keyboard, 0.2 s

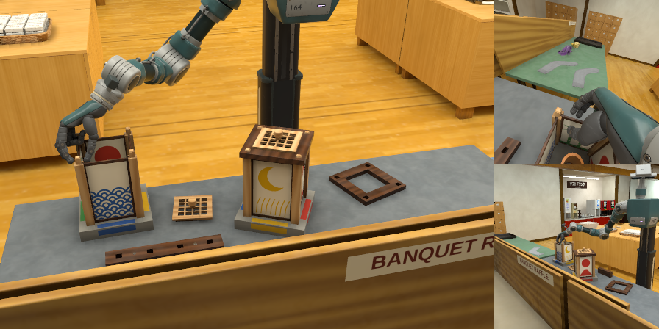R -399 603 1042, 2 89 -45, -98 -8 -19, 22, tips 15 28 124, 24 65 126, 7 65 126, -10 40 66, -22 39 60. Base. Camera 800, 0 51 86, 100 0 0

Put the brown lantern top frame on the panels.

> r15 w4
